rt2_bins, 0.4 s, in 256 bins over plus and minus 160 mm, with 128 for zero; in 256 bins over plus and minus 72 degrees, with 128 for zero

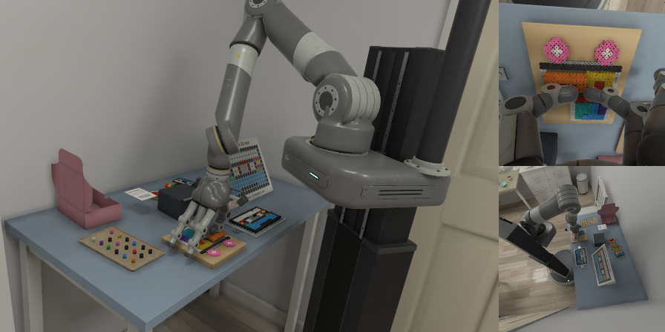R 295 -177 41, 4 -1 -100, 81 58 2, 7, tips 0 -17 158, 30 111 168, 0 13 160, -30 115 165. Base. Camera 564 683 527, -37 -88 -29, -93 35 13

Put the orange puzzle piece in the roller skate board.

0 128 128 124 128 128 128 255 128 128 128 128 128 128 128 128 128 128 128 128 128 128 128
